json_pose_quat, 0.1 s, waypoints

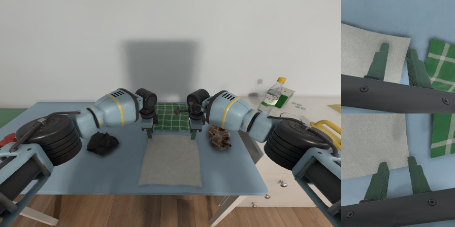R 622 -110 839, -2 0 -100, 100 -1 -2, 30. L 630 103 837, -3 0 -100, 100 -2 -3, 29. Base. Head 0 40. Camera 192 0 1336, 77 0 -64, 0 -100 0
{"right": {"position": [0.622, -0.110, 0.839], "rotation": [0.009, -0.711, -0.703, 0.008], "gripper": 0.030}, "left": {"position": [0.630, 0.103, 0.837], "rotation": [0.012, -0.714, -0.700, 0.009], "gripper": 0.029}, "base": [0.000, 0.000, 0.000], "head": [0.001, 0.698]}

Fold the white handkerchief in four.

{"right": {"position": [0.621, -0.113, 0.829]}, "left": {"position": [0.629, 0.104, 0.828]}, "head": [-0.009, 0.697]}
